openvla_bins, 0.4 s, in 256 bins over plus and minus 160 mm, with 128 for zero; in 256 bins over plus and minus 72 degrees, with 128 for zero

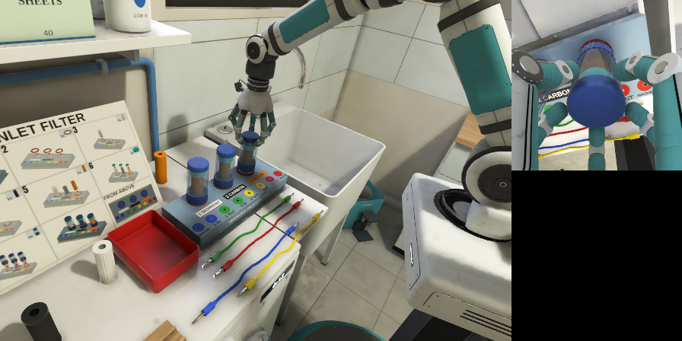R -16 -104 901, -14 82 56, 92 31 -23, 60, tips 0 -38 146, 37 -12 146, 22 31 147, -23 31 146, -37 -12 146. Base. Camera 599, 14 -81 -57

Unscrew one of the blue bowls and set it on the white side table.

128 128 128 139 65 84 55 128 146 119 103 136 114 113 107 114 143 106 114 152 136 114 128 128 128
